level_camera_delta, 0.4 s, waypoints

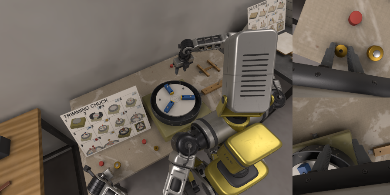R 137 710 713, -7 98 17, 92 0 38, 48. L -329 874 140, -23 93 30, 79 0 61, 27. Base. Camera 895, -10 80 59, 99 12 0

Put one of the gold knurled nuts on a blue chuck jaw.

R561527579514505505500 L503471505500499500473
